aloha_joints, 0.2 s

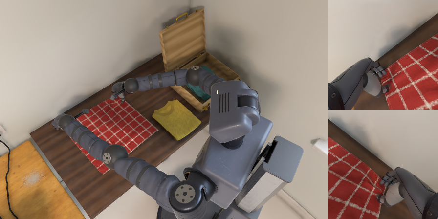R joints 63 27 -75 72 33 -68 67, 684 -171 15, 0 0 -100, 96 -27 0, 30, tips 14 23 125, 21 68 125, 4 68 125, -12 69 121, -28 69 109. L joints 71 -2 -46 10 49 -42 -10, 781 123 15, 0 0 -100, -96 27 0, 29, tips 15 -24 124, 21 -68 126, 4 -68 125, -13 -68 122, -28 -71 109. Torso joints 636. Base. Camera 13 508 1266, 28 -49 -82, -84 -54 4
[1.246, -0.032, -0.797, 0.173, 0.864, -0.728, -0.175, 0.30, 0.015, -0.024, 0.124, 0.021, -0.068, 0.126, 0.004, -0.068, 0.125, -0.013, -0.068, 0.122, -0.028, -0.071, 0.109, 1.104, 0.464, -1.309, 1.258, 0.571, -1.180, 1.175, 0.32, 0.014, 0.023, 0.125, 0.021, 0.068, 0.125, 0.004, 0.068, 0.125, -0.012, 0.069, 0.121, -0.028, 0.069, 0.109, 0.636, 0.000, 0.000, 0.000]

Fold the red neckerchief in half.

[1.242, -0.031, -0.798, 0.171, 0.863, -0.731, -0.175, 0.21, 0.015, -0.028, 0.124, 0.021, -0.062, 0.126, 0.004, -0.063, 0.125, -0.013, -0.063, 0.122, -0.028, -0.066, 0.109, 1.097, 0.457, -1.313, 1.240, 0.570, -1.170, 1.173, 0.22, 0.015, 0.028, 0.125, 0.021, 0.063, 0.125, 0.004, 0.063, 0.125, -0.012, 0.065, 0.121, -0.028, 0.064, 0.109, 0.635, 0.000, 0.000, 0.000]
